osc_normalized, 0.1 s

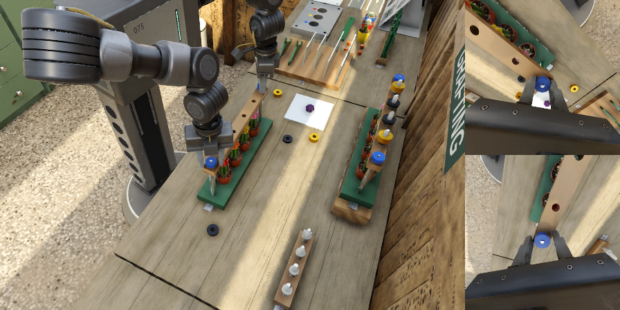R 459 -169 184, 0 0 -100, 70 72 0, 39. L 392 162 184, 0 0 -100, -63 78 0, 27. Camera 818 -540 847, -38 49 -78, 79 61 0

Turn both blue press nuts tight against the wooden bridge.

[-0.001, 0.003, -0.004, 0.000, 0.000, 0.076, 0.99, 0.000, 0.000, 0.000, 0.000, 0.000, 0.000, 1.00]
